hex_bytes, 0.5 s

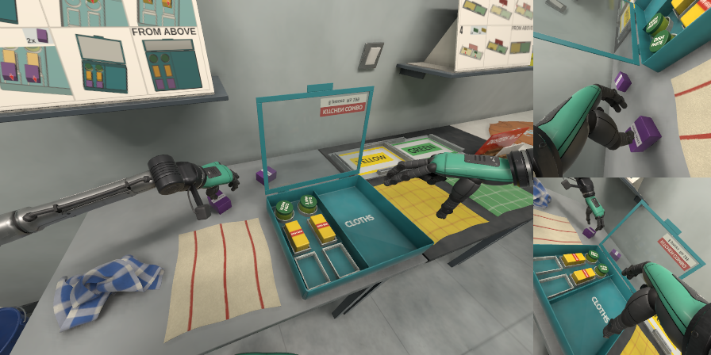R 328 289 270, -20 97 16, -74 -25 63, 96, tips 15 -12 123, 23 106 124, 6 106 125, -10 40 66, -21 39 60. L -136 402 397, -13 93 35, -77 13 -62, 44, tips 15 -17 124, 24 -76 125, 6 -77 125, -10 -40 66, -21 -39 59. Base. Head 0 33. Camera 491, 0 66 76, 100 0 0

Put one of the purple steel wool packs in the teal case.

80080080080080080000080080080080080080080080080080080080080080080070A8AA8E97D18177A98A0800800800800800800800800800800800800800800800800800800800800
